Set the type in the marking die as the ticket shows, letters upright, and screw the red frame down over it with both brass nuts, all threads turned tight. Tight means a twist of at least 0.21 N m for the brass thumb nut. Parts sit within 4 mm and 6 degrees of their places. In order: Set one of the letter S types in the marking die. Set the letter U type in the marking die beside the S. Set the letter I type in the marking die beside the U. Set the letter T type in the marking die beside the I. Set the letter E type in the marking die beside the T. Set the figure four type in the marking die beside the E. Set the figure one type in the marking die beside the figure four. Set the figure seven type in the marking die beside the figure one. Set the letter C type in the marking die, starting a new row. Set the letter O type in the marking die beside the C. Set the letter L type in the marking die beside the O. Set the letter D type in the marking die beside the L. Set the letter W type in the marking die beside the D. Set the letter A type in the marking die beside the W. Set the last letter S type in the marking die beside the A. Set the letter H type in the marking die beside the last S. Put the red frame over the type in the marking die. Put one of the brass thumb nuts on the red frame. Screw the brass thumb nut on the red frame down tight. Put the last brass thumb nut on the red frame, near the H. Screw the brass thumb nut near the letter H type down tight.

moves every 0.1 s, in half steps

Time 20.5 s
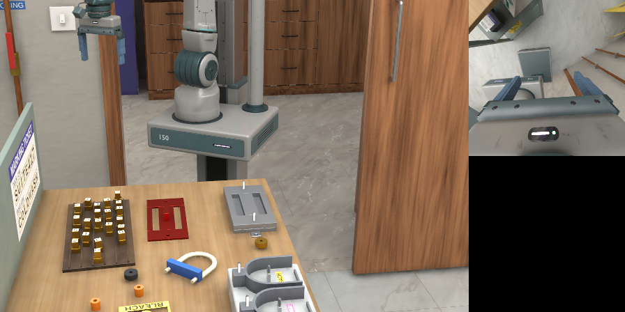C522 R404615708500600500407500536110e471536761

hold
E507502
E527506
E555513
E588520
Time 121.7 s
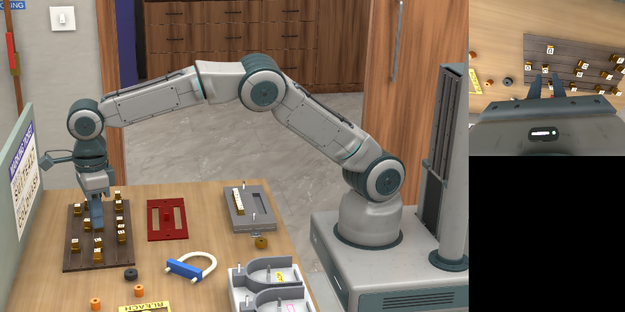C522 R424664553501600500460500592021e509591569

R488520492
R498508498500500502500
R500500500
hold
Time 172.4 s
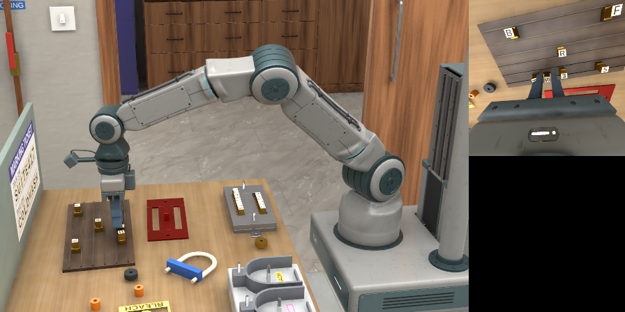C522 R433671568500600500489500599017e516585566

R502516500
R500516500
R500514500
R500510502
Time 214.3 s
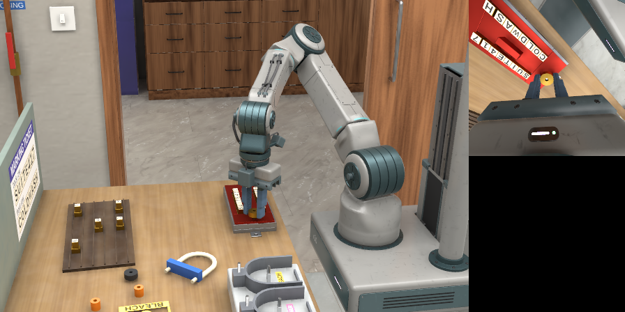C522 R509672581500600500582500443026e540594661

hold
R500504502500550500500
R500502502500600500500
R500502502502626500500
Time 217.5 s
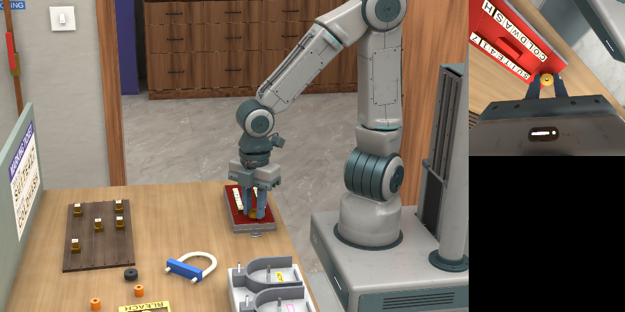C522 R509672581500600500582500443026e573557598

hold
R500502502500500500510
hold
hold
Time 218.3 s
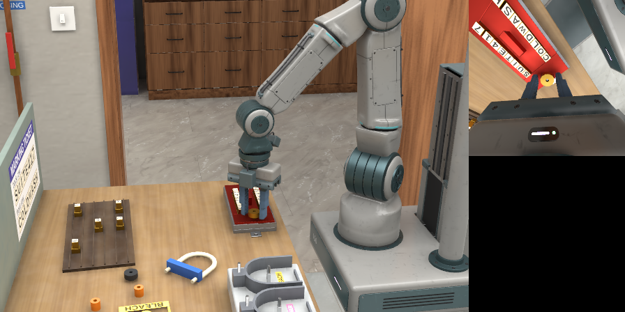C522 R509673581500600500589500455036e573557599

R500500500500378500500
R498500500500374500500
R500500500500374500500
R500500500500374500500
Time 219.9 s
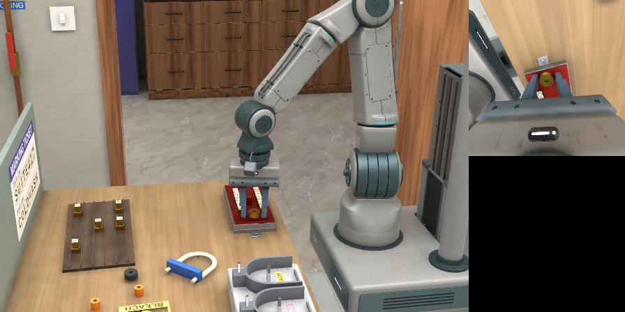C522 R509673581500600500400500493036e570558611

R500500500500374500500e472520579
R500500500500374500500
R500500500500374500500
R500500500500374500500
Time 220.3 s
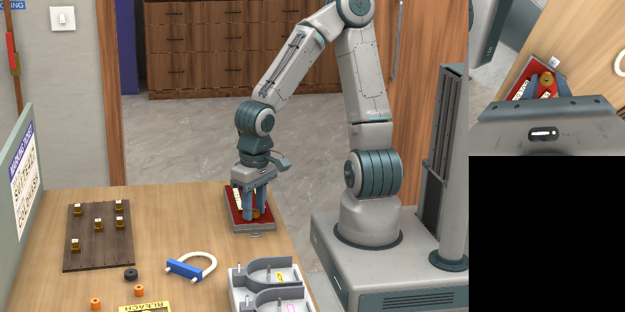C522 R509673581500600500443500418036e563564629

R500500500500374500500
R500500500500374500500
R500500500500374500500
R500500500500374500500
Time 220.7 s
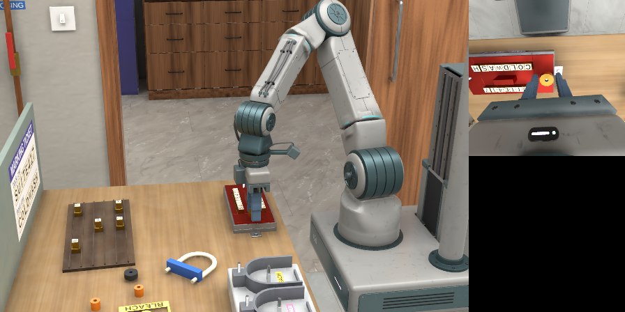C522 R509673581500600500529500404036e553576647

R500500500500374500500
R500500500500382500500
R500500500500424500500e463550533
R500500500500470500500
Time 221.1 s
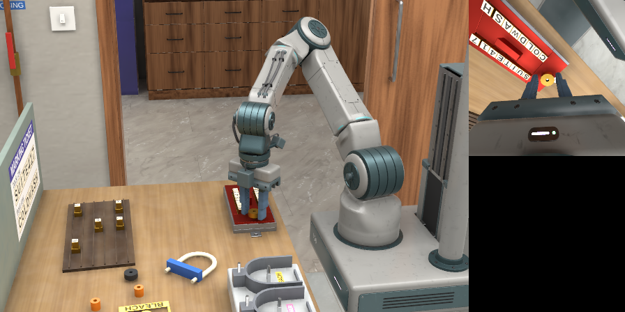C522 R508673581500600500581500442036e543589658

hold
hold
R500500500500502500465
hold
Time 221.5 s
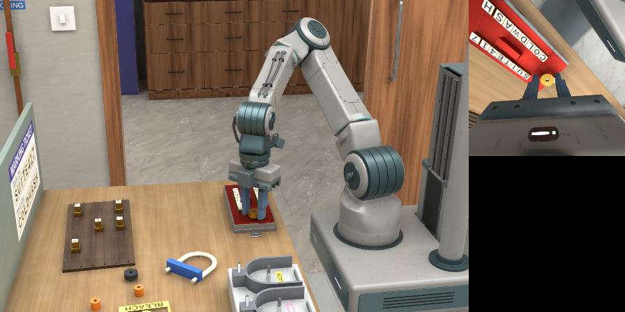C522 R509673581500600499582500443025e543590659

hold
hold
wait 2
R500500500502550500500
R500500500502600500500
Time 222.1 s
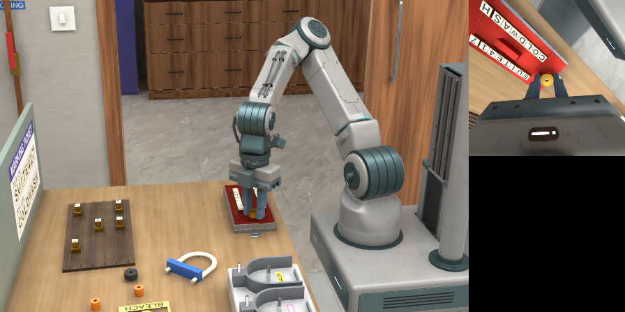C522 R509673581500600500576500435026e544587657

R500500500500624500500
R500500500500626500500
R500500500502626500500
R500500500502628500500
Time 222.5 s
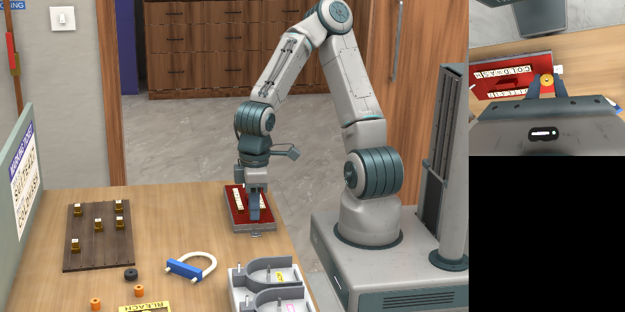C522 R509673581500600500497500400026e555572643

R500500500500626500500
R500500500502626500500
R500500500502626500500
R500500500502626500500e538468409
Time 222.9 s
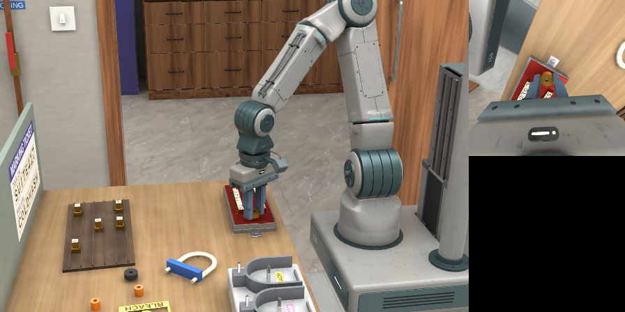C522 R509673581500600500420500441026e565561624

R498500500502626500500
R498500500500626500500
R498500498502626500500
R498500498502626500500
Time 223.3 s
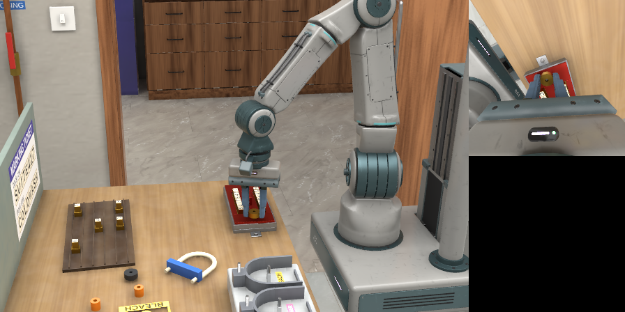C522 R509673581500600499401500515026e570558608

R498500498500626502500
R498500498500626502500
R498500500500626502500
R496500500500626500500
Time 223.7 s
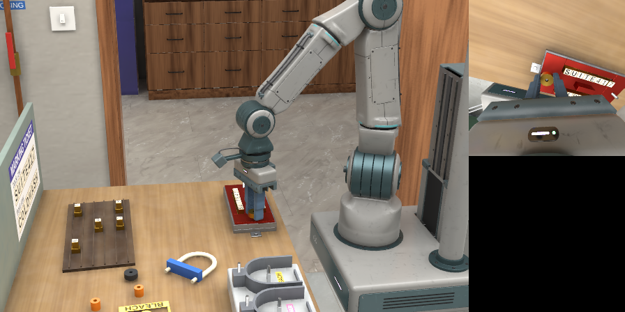C522 R509673581500600500460500592026e572557602

R496500500500624500500
R496500500502624502500
R496500500502626502500
R496500500502626502500
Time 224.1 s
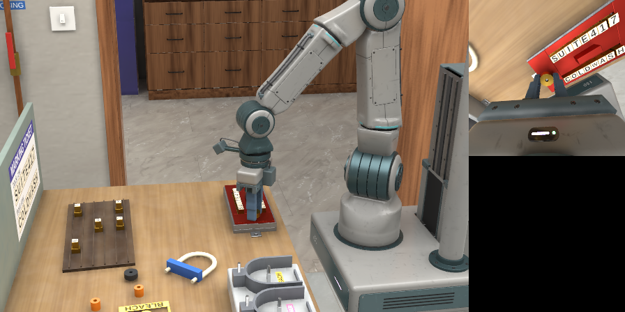C522 R509673581500600500546500589026e572557600

R496500500500626502500
R498500500500626502500
R498500502500626500500
R498500502500626500500
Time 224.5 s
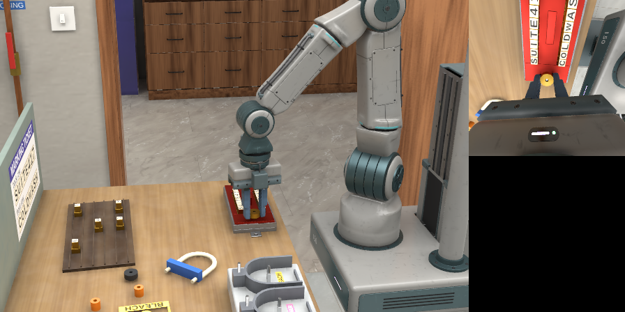C522 R509673581500600500598500519026e573557599

R498500502502626500500
R498500502502618500500
R498500502502576500500
hold
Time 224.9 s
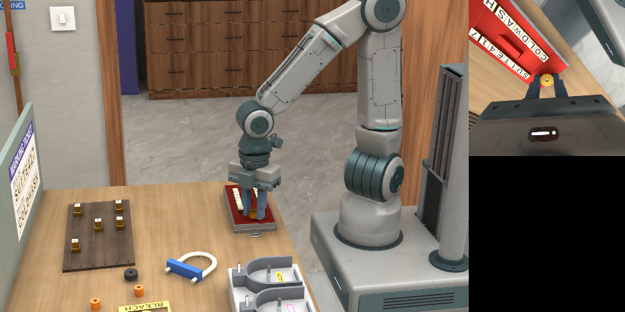C522 R509673581500600500584499445026e573557598

hold
hold
R498500502500500500510
hold
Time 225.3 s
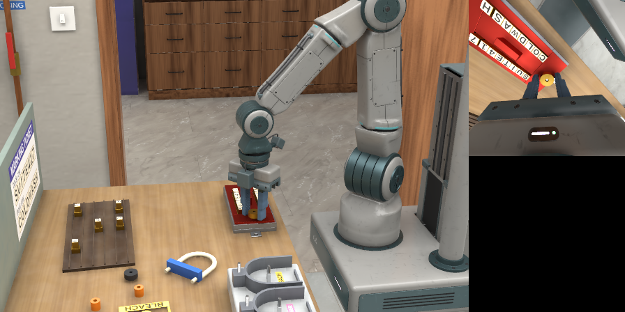C522 R508673581500600499582499443036e573557598

hold
hold
R502498500502470502500
R500498500500424500500e500500512
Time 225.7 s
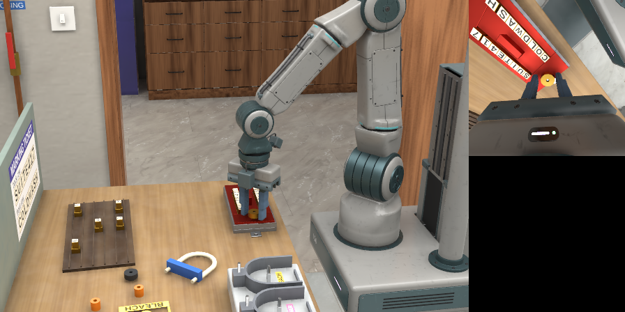C522 R509673581500600500589500455036e573557598

R500500500500388500500
R500500498500374500500
R502500500500374500500
R502500500500374500500
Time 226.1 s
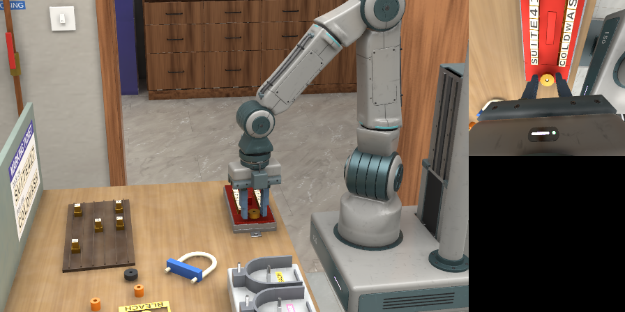C522 R509673581500600500592500539036e573557600

R500500500500374498500
R500500500500372498500
R500500500500372500500
R500500500500374500500e498500512
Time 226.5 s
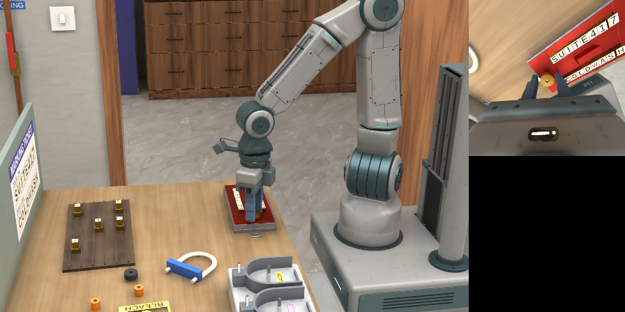C522 R509673581500600500526500596036e572557600

R500500500500374500500
R498500500500374500500
R500500502500374500500
R500500500500372500500e496502518
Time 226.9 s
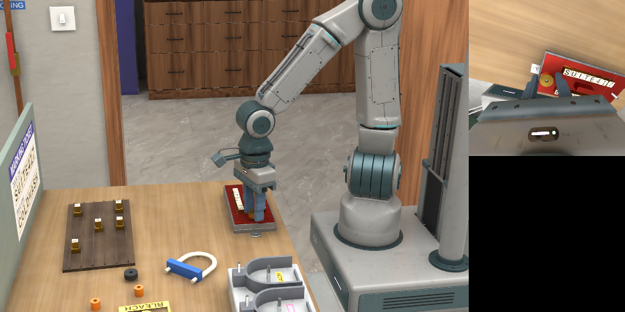C522 R509673581500600500441500581036e572557603

R500500500500372498500
R500500500500374500500e491504528
R500498500500374500500
R500500500500374500500e485508554
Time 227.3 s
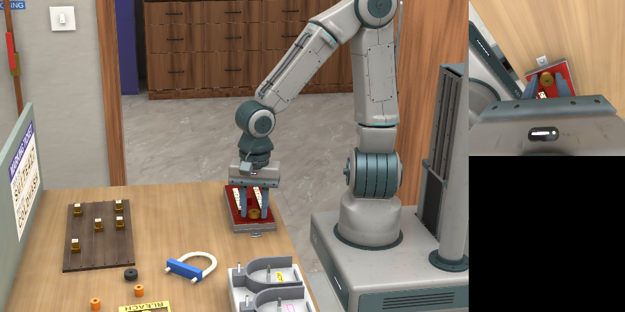C522 R509673581500600500400500504036e570558608

R498500500500374500500
R500500500500374500500
R500500502500374500500
R500500500500374500500
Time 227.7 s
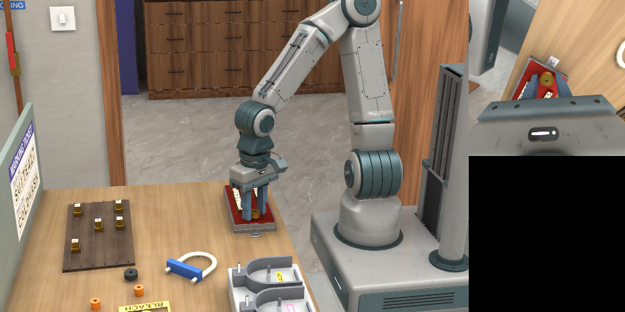C522 R509673581500600500426500432036e565562624

R500500500500374500500
R500500500500374500500
R500500500500374500500
R500500498500374500500
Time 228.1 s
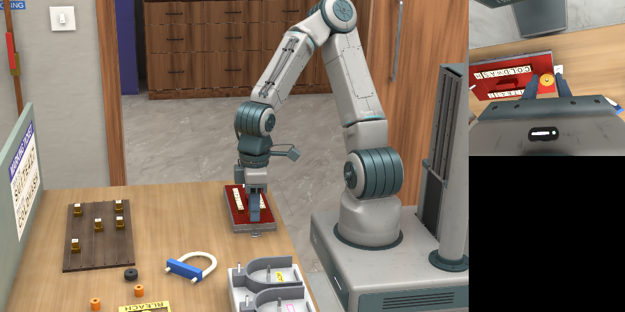C522 R509673581500600500518500402036e556572643

R500500498500374500500e442576579
R500500500500374500500
R498500500500402500500
R500500500500450500500
